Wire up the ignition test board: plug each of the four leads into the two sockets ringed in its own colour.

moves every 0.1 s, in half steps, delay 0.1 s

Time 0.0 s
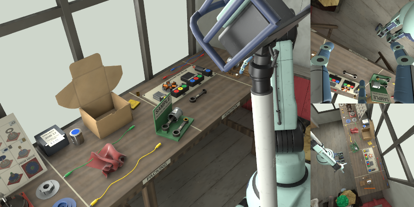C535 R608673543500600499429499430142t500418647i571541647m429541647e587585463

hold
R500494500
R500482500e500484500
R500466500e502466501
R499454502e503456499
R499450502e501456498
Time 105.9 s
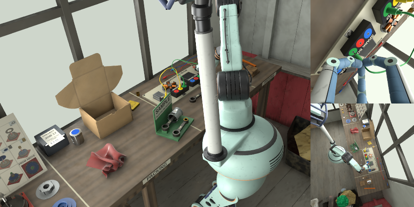C535 R549712630442573535439432541002t500491630i510503632m492503633e571593561

R496510511
R496508511
R497508505
R498510499
R501510498
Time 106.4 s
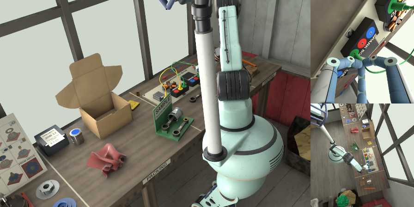C535 R548715632442574535439432542002t500492630i510504632m492503633e571596564

R502510496
hold
Rm508496495
Ri492497495
hold
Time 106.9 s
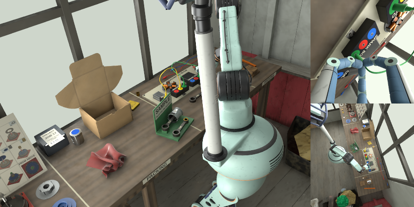C535 R549716631442573535440432542002t500492630i510504633m492504633e571596564

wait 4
R498508499t500502499i491497494m509496494
R498512499t500504498i489495492m512494491
R499516497i488495492
R499518497m513493491
R498516499
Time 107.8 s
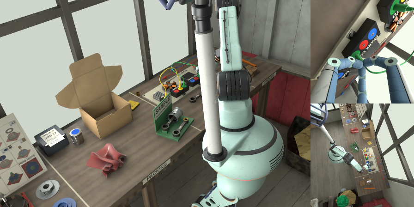C535 R549716631442573535440432542002t500493629i510505632m492504632e571597564

R498512499
hold
hold
R498502499
R498494499
R498486499t500503498i488494491
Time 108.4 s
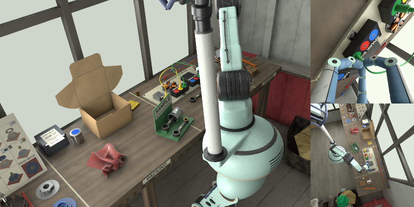C535 R549717631442573535439432542002t500493630i510504633m492504633e571597565

R498480499
R500484500t500505497i488496491m514494490
hold
Rt500505497i491497494m512496491
Rt500503499i494499497m508498495
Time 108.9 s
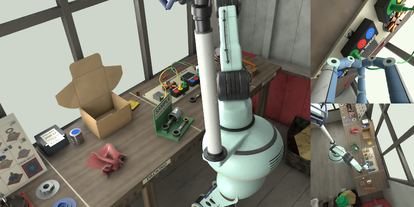C535 R548714631442574535439432542000t500491631i507502632m493501633e571595563

Rt500501500i496500498m507499496
Rt500498500i499502499m503501497
R500496500t500492501i506505500m495506498
Rt500488502i510508501m490509499
Rt500490501i511507501m489509500
